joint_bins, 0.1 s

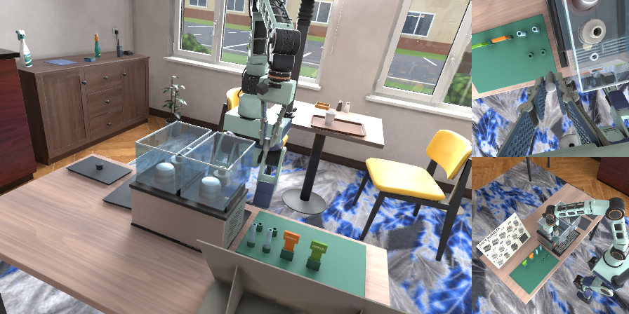R joints -5 20 23 95 -9 67 31, 472 195 342, 0 0 -100, 0 -100 0, 17. Torso joints 348. Base. Camera 1327 389 691, -85 -29 -44, -37 92 11

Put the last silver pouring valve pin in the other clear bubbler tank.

134 121 127 127 132 135 120 0 128 128 128 128
